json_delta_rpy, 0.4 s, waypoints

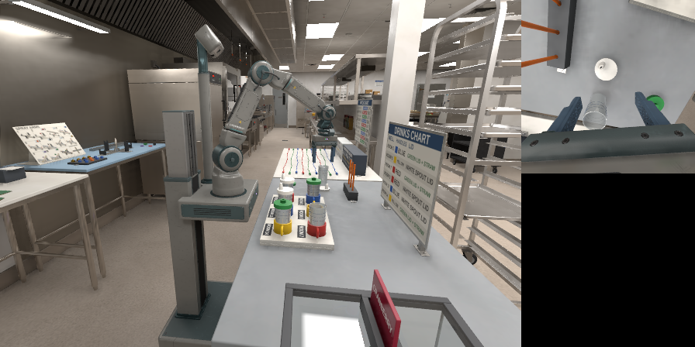R 493 175 150, -1 2 -100, -96 -29 1, 82. Base. Camera 340 -1120 422, -11 96 -26, 99 12 0

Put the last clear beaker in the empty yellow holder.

{"arm": {"position": {"x": 13.2, "y": 77.5, "z": -21.5}, "rotation": {"roll": -0.7, "pitch": 0.0, "yaw": 2.5}}}
